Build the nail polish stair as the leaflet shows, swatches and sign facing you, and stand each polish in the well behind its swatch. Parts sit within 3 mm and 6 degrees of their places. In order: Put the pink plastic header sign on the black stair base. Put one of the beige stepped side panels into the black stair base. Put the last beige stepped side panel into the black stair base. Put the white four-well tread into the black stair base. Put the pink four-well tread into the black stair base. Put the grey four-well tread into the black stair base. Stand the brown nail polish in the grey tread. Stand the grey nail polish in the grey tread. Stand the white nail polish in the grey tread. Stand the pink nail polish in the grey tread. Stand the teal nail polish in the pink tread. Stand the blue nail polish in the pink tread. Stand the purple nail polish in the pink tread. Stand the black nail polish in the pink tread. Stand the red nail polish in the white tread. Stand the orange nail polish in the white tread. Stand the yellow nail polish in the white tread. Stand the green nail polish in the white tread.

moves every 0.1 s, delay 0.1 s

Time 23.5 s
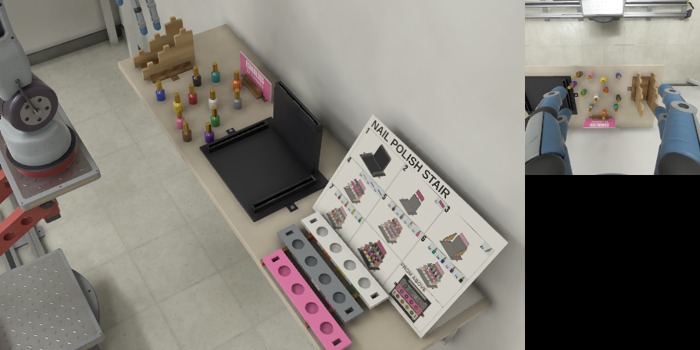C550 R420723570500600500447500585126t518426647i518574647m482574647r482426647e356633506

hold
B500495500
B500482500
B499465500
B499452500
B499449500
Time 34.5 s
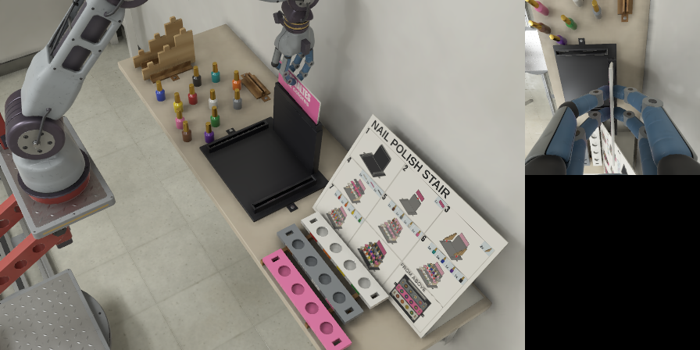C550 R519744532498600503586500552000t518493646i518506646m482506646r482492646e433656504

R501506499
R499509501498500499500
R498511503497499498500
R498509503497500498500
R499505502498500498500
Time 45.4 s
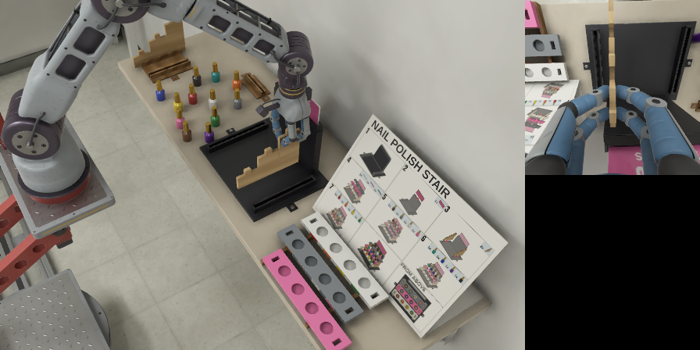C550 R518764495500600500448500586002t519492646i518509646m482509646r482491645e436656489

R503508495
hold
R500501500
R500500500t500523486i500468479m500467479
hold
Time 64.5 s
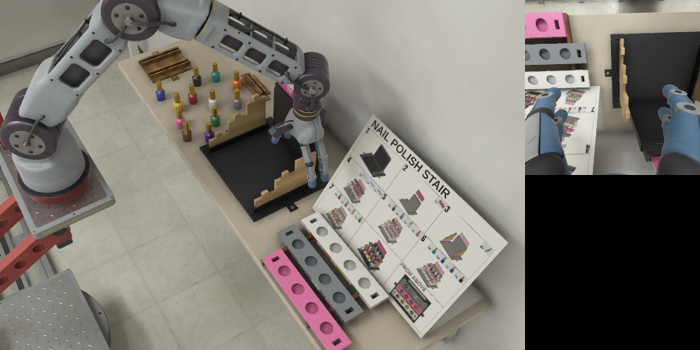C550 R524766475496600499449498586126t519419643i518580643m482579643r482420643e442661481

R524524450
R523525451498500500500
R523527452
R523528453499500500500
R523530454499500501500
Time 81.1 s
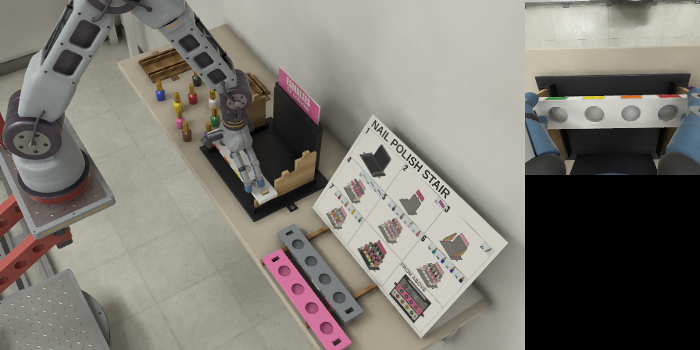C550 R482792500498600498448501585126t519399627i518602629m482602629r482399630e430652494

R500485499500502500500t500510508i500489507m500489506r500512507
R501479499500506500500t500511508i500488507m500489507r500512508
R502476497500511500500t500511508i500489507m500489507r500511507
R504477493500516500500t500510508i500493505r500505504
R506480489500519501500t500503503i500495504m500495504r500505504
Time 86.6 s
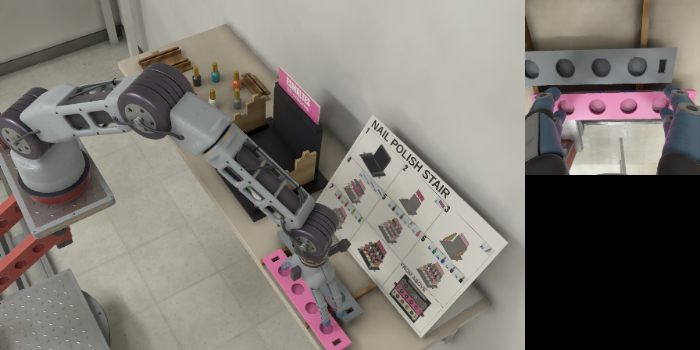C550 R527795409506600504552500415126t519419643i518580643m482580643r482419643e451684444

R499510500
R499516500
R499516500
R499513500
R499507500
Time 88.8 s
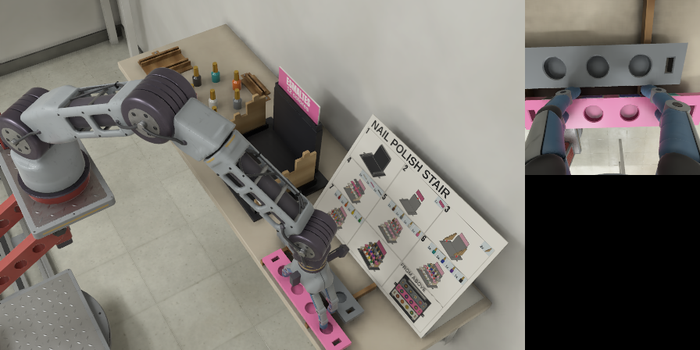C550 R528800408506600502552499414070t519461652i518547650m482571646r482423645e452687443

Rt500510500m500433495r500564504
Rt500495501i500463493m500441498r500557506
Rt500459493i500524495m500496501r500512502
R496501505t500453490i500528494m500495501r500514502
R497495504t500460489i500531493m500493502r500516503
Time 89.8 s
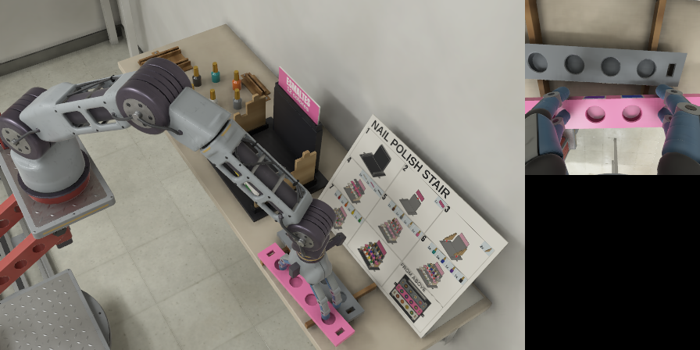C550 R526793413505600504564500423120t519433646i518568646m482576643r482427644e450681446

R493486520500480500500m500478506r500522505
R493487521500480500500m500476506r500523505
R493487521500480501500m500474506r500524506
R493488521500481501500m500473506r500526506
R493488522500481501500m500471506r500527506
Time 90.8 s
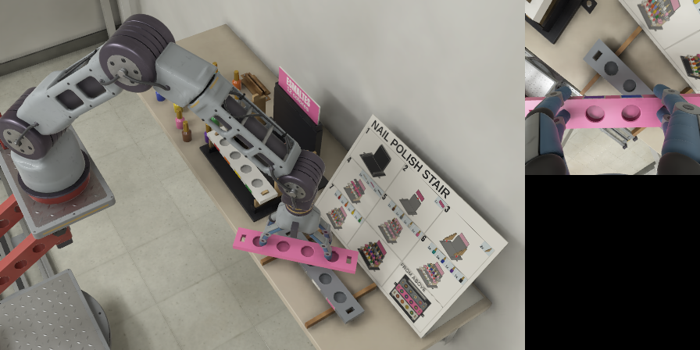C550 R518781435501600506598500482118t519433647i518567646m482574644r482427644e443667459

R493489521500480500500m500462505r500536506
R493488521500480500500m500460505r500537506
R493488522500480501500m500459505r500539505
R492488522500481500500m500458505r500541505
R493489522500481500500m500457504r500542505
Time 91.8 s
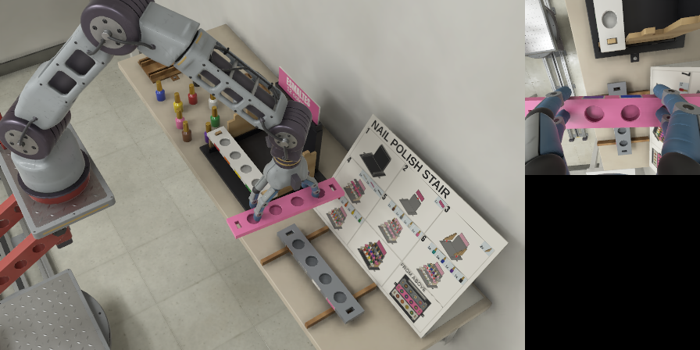C550 R511770456498600505587500549118t519433647i518567646m482573644r482426644e434656471

R493487521500481500500m500450504r500550504
R493487520500480500500
R494487521500480500500
R493487521500480500500
R493489522500481500500
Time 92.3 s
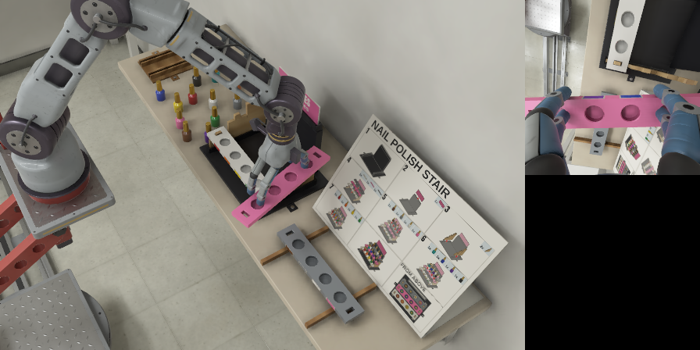C550 R508763467497600504565499576118t519433647i518567646m482573644r482426644e429652477

R492491522500481500500
R493492523500480500500
R492495524500480500500
R492497524500480500500
R492499524500481500500
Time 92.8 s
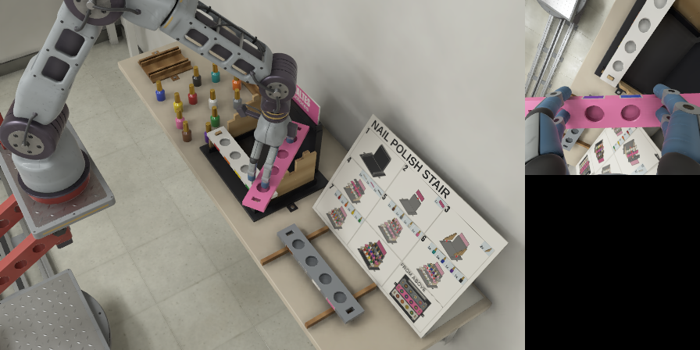C550 R504760479496600502535500594118t519433647i518567646m482573644r482426644e425649482

R492501524500481500500
R492503524500480500500
R492504523500480500500
R493506523500480500500
R492507523500481499500
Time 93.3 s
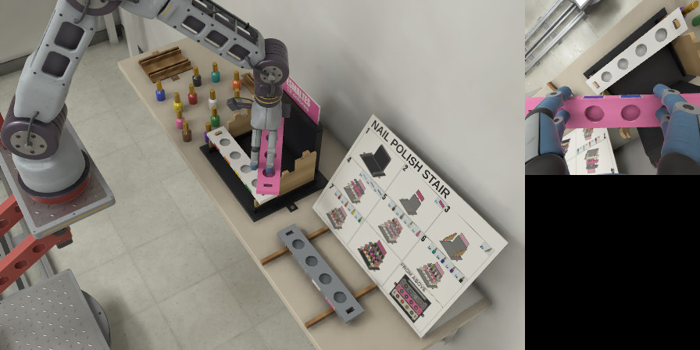C550 R500762491495600500501500600118t519433647i518567646m482573644r482426644e423648488

R492509522501481499500
R492509522501480500500
R493510522500480500500
R493511522500480500500
R493512520500481500500
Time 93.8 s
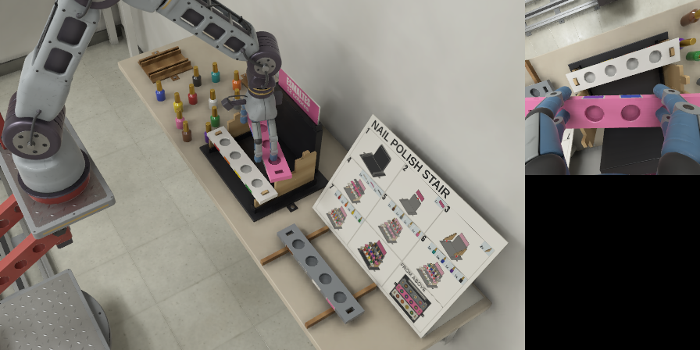C550 R497767502496600499466500594118t519433647i518567646m482573644r482426644e423648493

R494512518501482500500
R495514515501486500500
R496518510500492500500
R498518506
R499512502
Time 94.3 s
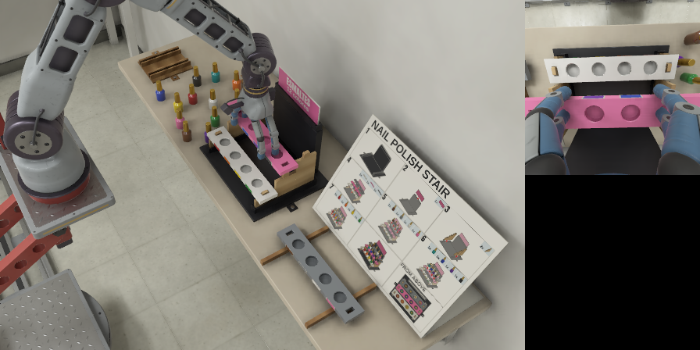C550 R494775509496600498448500585118t519433647i518567646m482573644r482426644e426650496

R500505500
hold
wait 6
R501500499
R501502498
R502504498
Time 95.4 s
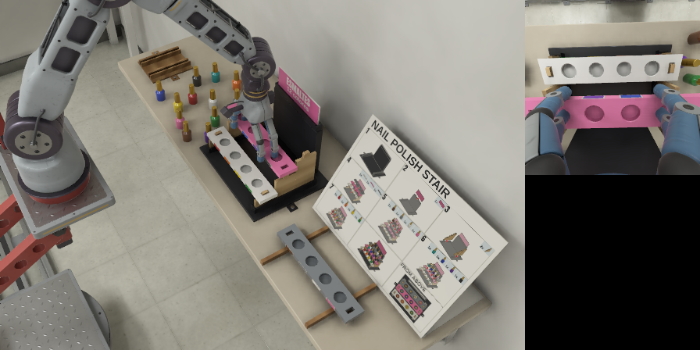C550 R495776509496600498448500586118t519433647i518567646m482573644r482426644e427651496

R501505499
R501505500
R500504500
R500503500
R500502500
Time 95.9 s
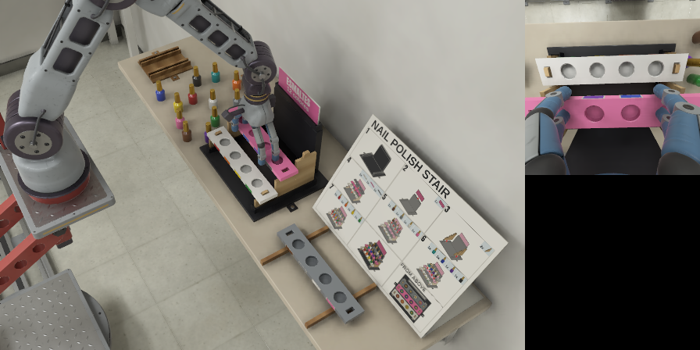C550 R495779508496600498448500586118t519433647i518567646m482573644r482426644e429652496

R500503500
R500503500
R500503500
R500503500
R500504500
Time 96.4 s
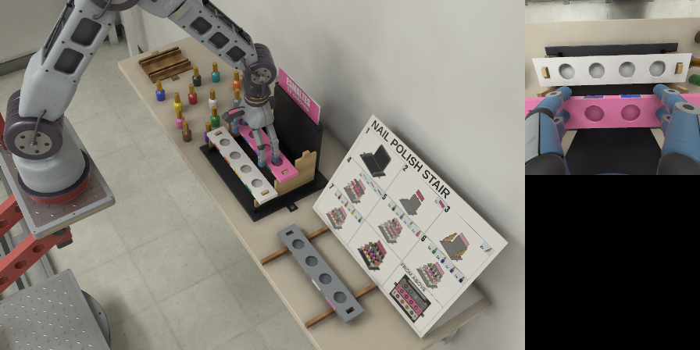C550 R495780508496600498448500586118t519433647i518567646m482573644r482426644e430652497

R500505500
R500505500
hold
hold
R500500500
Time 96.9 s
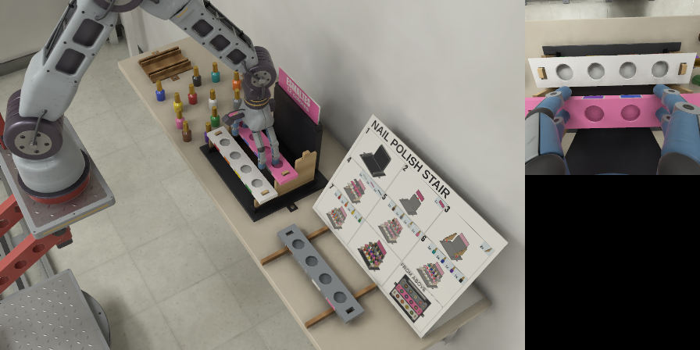C550 R495782508497600498448500586119t519433647i518568646m482574645r482426644e431653497

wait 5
Rt500497500i500503501m500496503r500505503
Rt500493500i500507500m500499503r500502503
Rt500490498i500509498m500503501r500499501
Rt500490496i500510496m500505498r500496499
Rt500490495i500511495m500509495r500491496
Rt500489493i500512493m500514491r500487492
Rt500489492i500512492m500512491r500486490
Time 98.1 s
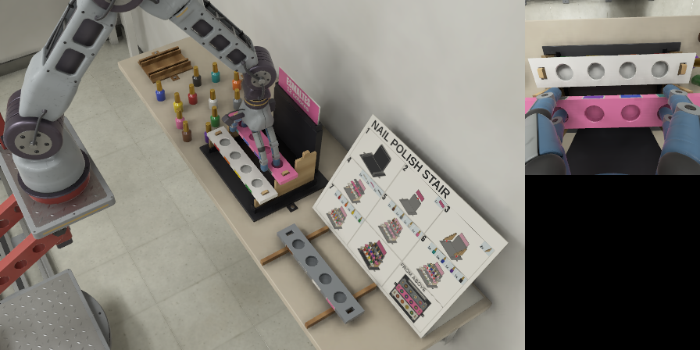C550 R495782508496600498448500586126t519417641i518583642m482584641r482416642e431653497

Rt500489492i500512492m500511492r500488491
Rt500489491i500513492m500511493r500489492
Rt500489492i500512492m500512493r500489493
Rt500493494i500508494
hold
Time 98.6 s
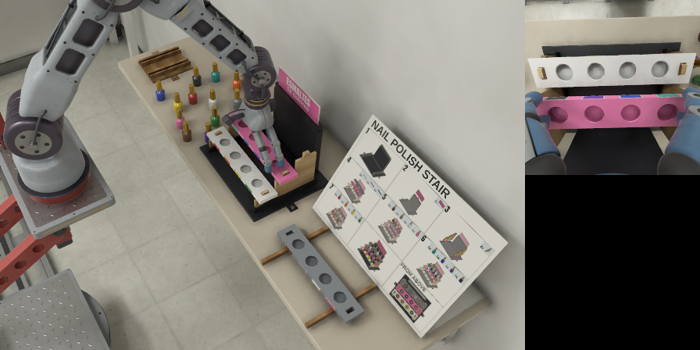C550 R495782508496600498448500586126t519400628i518600630m482602629r482398629e431653497

Rm500500499
R500498500t500503502i500496502m500496502r500504502
R500493500t500506505i500492504m500492504r500508505
R502486496t500509508i500490506m500490506r500511506
R505479488t500511509i500490507m500489507r500511507
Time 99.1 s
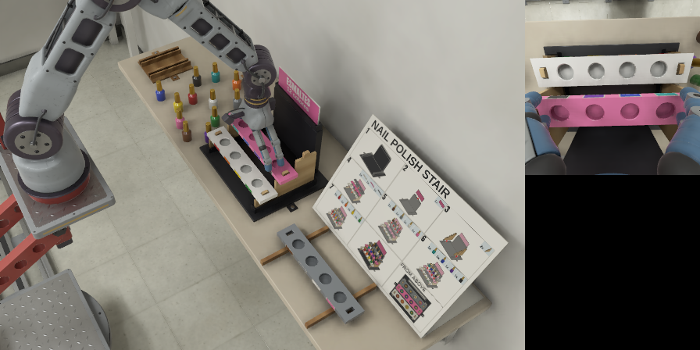C550 R495779508497600498448500586126t519405632i518593634m482595633r482405633e429652496

R509479476t500511509i500490508m500489508r500511508
R515486462t500511508i500493505m500489508r500511508
R520495452t500505503i500494504m500494504r500505504
R521500448i500497501r500503501
R521502448499500501500t500506502i500486506m500488505r500512505
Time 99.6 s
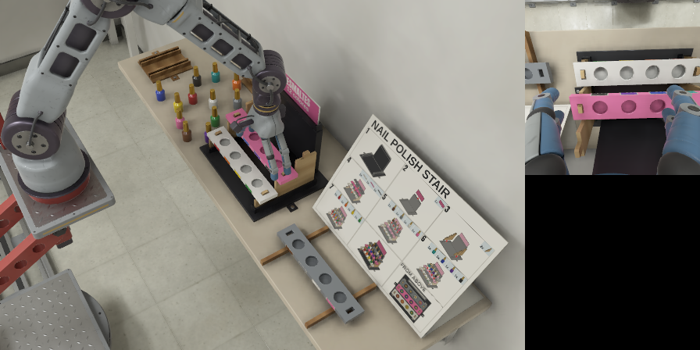C550 R503774489496600499448499586126t519417641i518582642m482583642r482417642e430652487

R521504448t500499499i500499501m500498501r500502501
R521506449t500499500i500501500r500499500
R521506449t500499500r500496498
R521507449r500499499
R521508448499499500500
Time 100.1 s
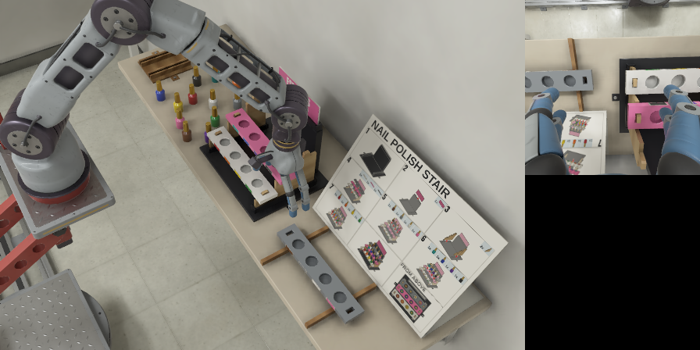C550 R513776462495600498448499586126t519419642i518580643m482580643r482420643e439659475

R521510449
R521511449
R520513450499500500500
R520516450
R519520454499500500500
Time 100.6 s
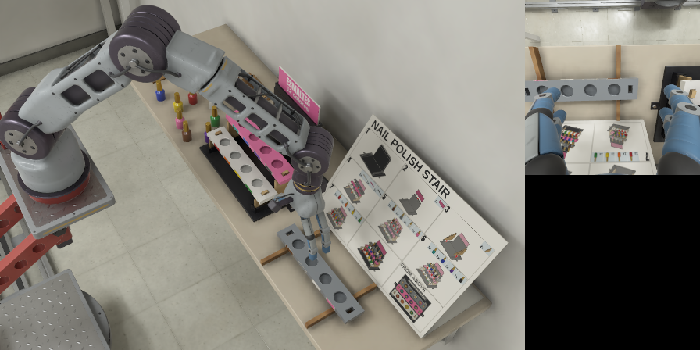C550 R523782437494600497447499585126t519419643i518580643m482580643r482420642e448671462

R517524458499500500500
R512526469
R507525481
R503519492
R502511498
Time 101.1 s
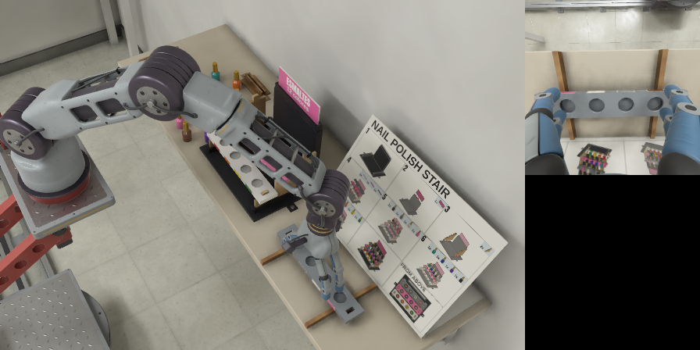C550 R528794423494600497448500585126t519419643i518580643m482580643r482420642e455684454

R501504500
hold
hold
hold
R501505501
R501510501
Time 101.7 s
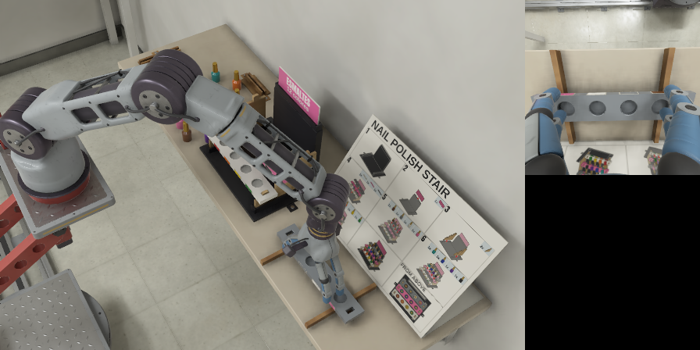C550 R528796423494600496448500585126t519419643i518580643m482580643r482420642e455685454

R501515501
R501515501
R501512501
R501507500
Rr500500501
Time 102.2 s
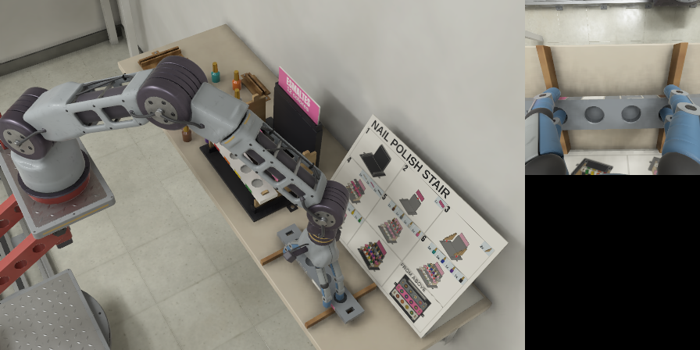C550 R529801423494600496447500585126t519419643i518580643m482581642r482420642e457688453

hold
hold
R499501500500500501500t500504503i500496502m500497502r500501501
R499500500t500507504i500493504m500493504r500504503
Rt500510503i500490503m500490504r500508503
R500501500t500510501i500489502m500488503r500511503
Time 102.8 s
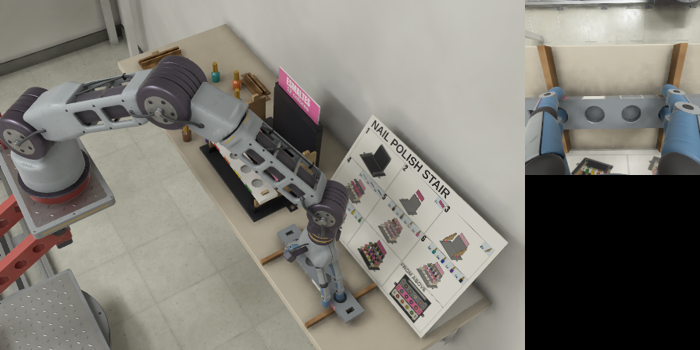C550 R529801423494600496447500585126t519426646i518574646m482579644r482420644e457688453

Ri500496501m500488503r500513503
Rt500502500i500497500m500504499r500510502
Rt500501500i500498500r500507502
Rt500498500i500498500m500491503r500507503
R499502501t500503502i500481504m500470507r500525506
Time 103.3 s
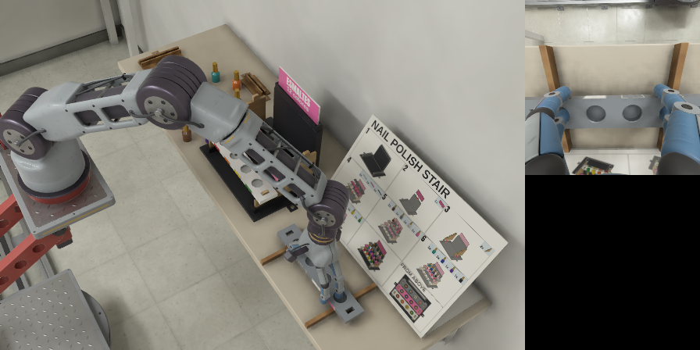C550 R529801423495600496447501585118t519432646i518567647m482579644r482425644e457688453

Rt500519505i500458502m500448506r500548505
Rt500535504i500439494m500429499r500570498
Rt500528502i500455493m500433499r500566499
Rt500475495i500534498m500488502r500511502
Rt500471496i500554501m500490502r500509502
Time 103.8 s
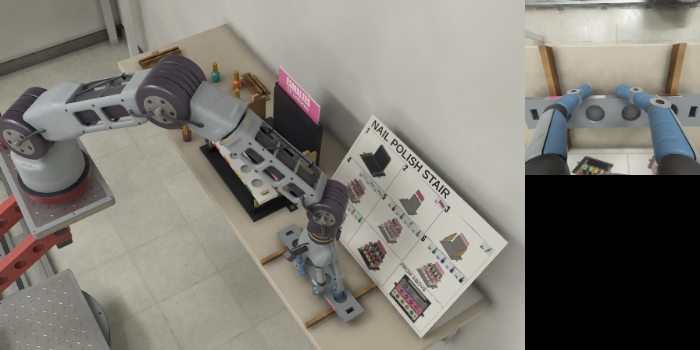C550 R529800423495600496447500585046t519456652i518518647m482574645r482427645e457687453

Rm500488502r500510502
Rm500486503r500513503
R500499500t500500499m500484504r500514504
R500493500m500483504r500516504
R499482502m500481505r500518505
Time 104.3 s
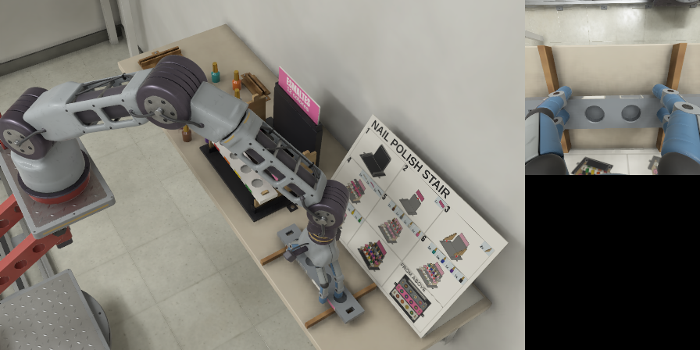C550 R529800423494600496447500585116t519434647i518566647m482575643r482426644e457687453

R499468505m500480505r500519505
R497458513m500478505r500521505
R495454524m500476506r500523506
R491456536500500499500m500475506r500524506
R489463544m500474506r500526506
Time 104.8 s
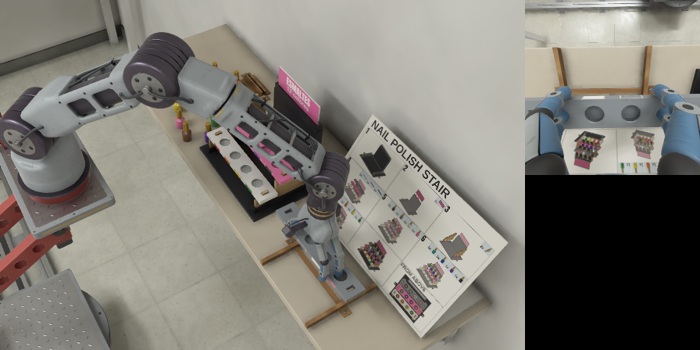C550 R527781432495600496447501585117t519434647i518566646m482574644r482426644e450674460

R487469550m500472506r500528506
R487476553501500500500m500471506r500529506
R487480555m500469506r500531506
R487485556m500468506r500532506
R486488557501500500500m500466506r500534506
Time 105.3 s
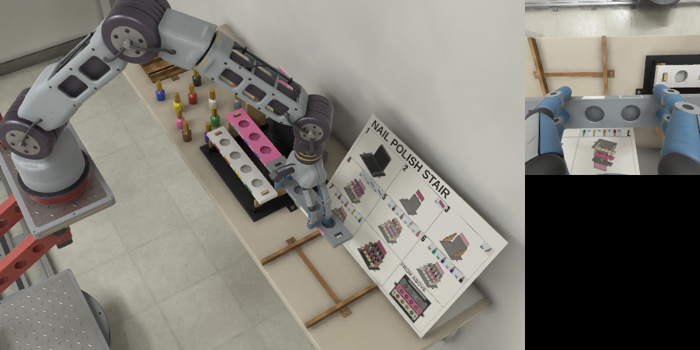C550 R521769459496600496448501585117t519434647i518566646m482574644r482426644e441661474

R486490558m500465506r500535506
R486491558m500464506r500537506
R486492558m500462506r500538506
R486492557501500499500m500461506r500540506
R486493557m500459505r500541505
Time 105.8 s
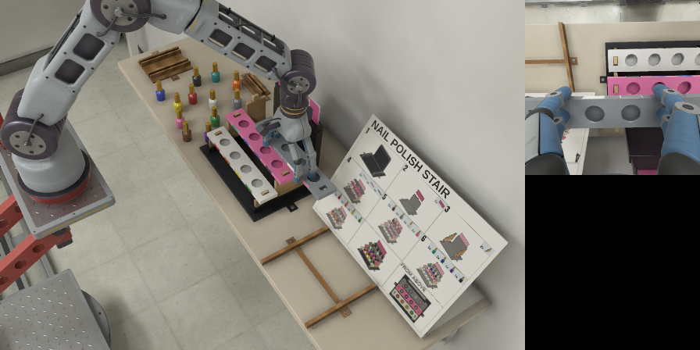C550 R514765488496600497448501585117t519434647i518566646m482574644r482426644e434655488

R486495557m500458505r500542505
R487498555m500456505r500544505
R488501548m500455505r500545505
R491505535m500453504r500546504
R495507521m500452504r500548504
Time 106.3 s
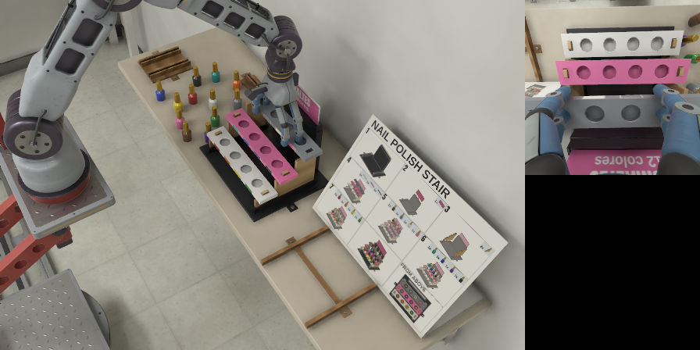C550 R508764513497600497448501585117t519434647i518566646m482574644r482427644e430653498

R498507509m500451504r500549504
R500504503m500450504r500550504
R500501500500501499500
hold
R500499499
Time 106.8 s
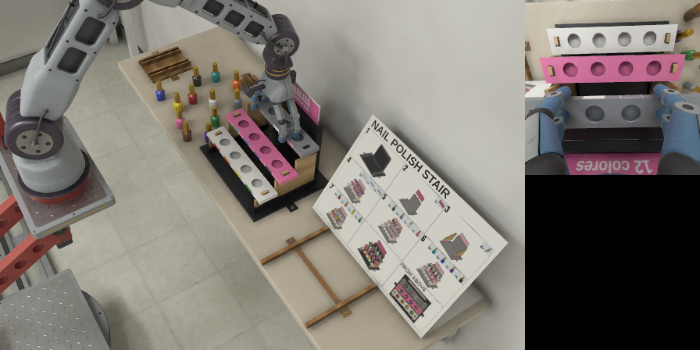C550 R508766516498600497448501586117t519434647i518566646m482574644r482427644e430653499

hold
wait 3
R500501500
R501503500500500501500
R501505499501500502500
R501505499
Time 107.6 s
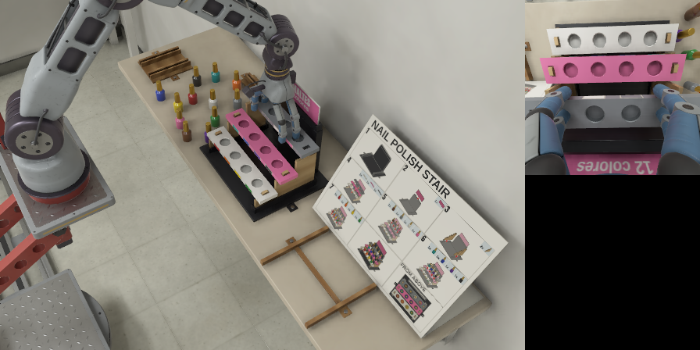C550 R508767516497600497448501586117t519434647i518566646m482574644r482427644e432654499

R500504499
R500504501
R500503500
R500500500
hold
hold
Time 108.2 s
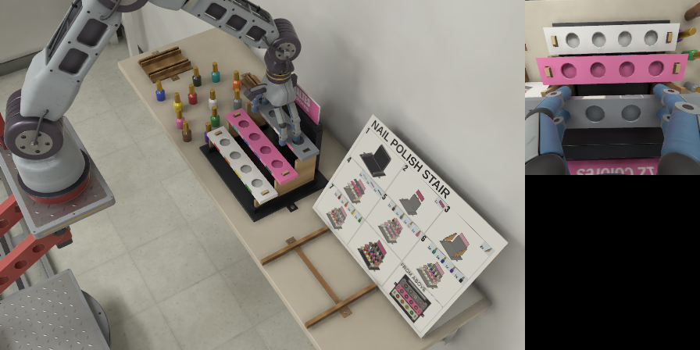C550 R508768515496600498448499586117t519434647i518566646m482574644r482427645e432655499

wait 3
R500498500
R500496500499500500500
R500495500
hold
R501498500
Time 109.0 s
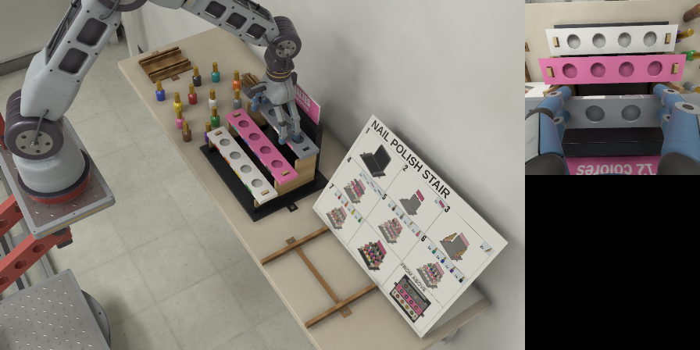C550 R508767515496600498448500586117t519434647i518566646m482574644r482427645e432654499

hold
R500499500
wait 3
R500500500
R499502500
R499503501
R499504501
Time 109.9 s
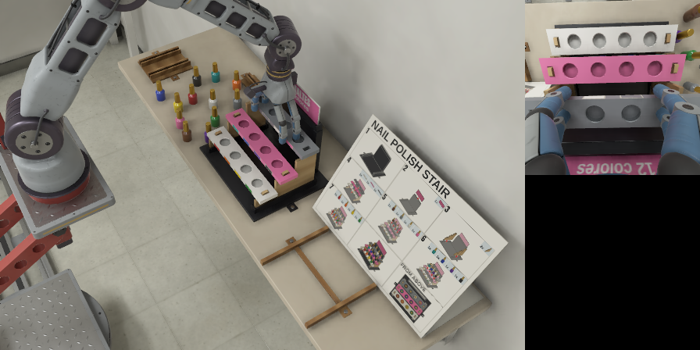C550 R508767515496600498448500586117t519434647i518566646m482574644r482427645e432654499

R500503500
R500503500
R500503500
R500503500
R500503500
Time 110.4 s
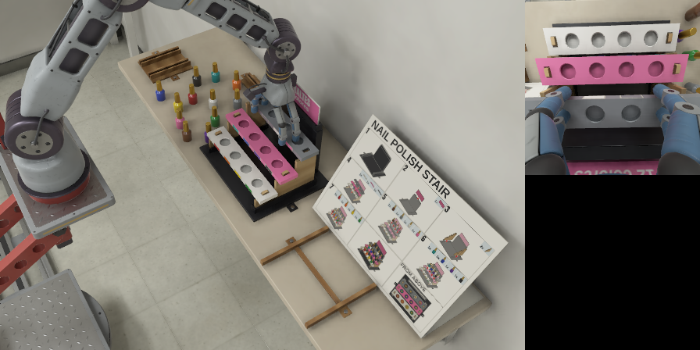C550 R508769516496600498448500586117t519434647i518566646m482574644r482427645e433655500

R500503500
R499503500
R500503499
R500505499
R500506500
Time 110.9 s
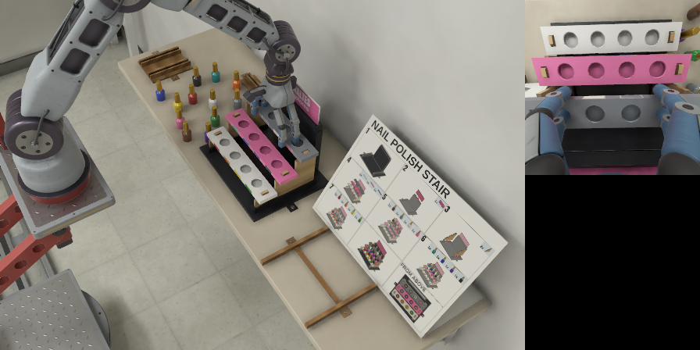C550 R508771516496600498448500586117t519434647i518566646m482574644r482427645e434656500

R500504500
hold
R500501500
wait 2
Rt500496500i500504500m500495502r500504502
Rt500493500i500507500m500498503r500501503
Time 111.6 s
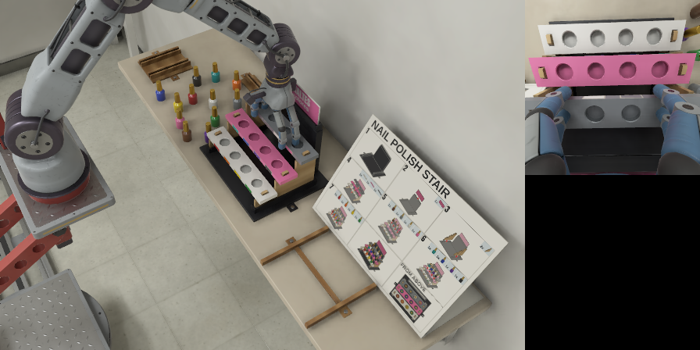C550 R508772516496600497448500586119t519433647i518567646m482574644r482426644e434656500

Rt500490499i500510499m500502502r500498502
Rt500490496i500510496m500505499r500495499
Rt500490494i500510494m500509495r500491495
Rt500489493i500511493m500513492r500487492
Rt500489492i500512492m500516489r500484488
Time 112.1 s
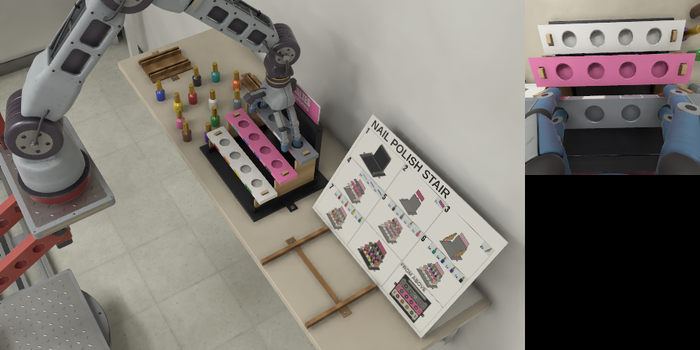C550 R508772516496600498448500586126t519417641i518583641m482584641r482416641e434656500

Rt500489492i500512492m500512491r500487491
Rt500489491i500513492m500511492r500489492
Rt500490491i500513492m500510493r500490493
Rt500493494
Ri500504497
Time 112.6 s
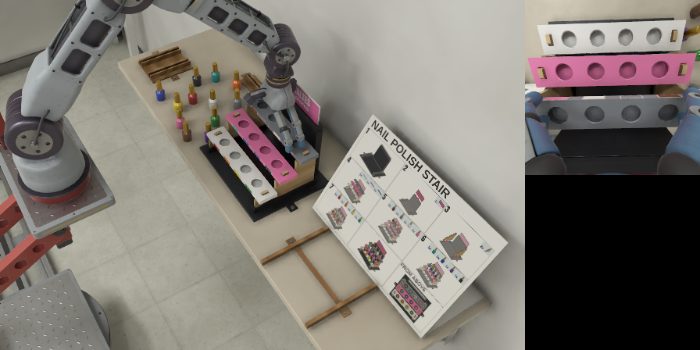C550 R508772516496600498448500586126t519400628i518602629m482601629r482399630e434656500

R500499500t500503503i500496502m500495503r500504503
R500497500t500508507i500491505m500491506r500509505
R500493500t500511509i500489507m500488508r500512508
R500487500t500511509i500489507m500488508r500512508
R496483501t500511508i500489508m500489507r500511508
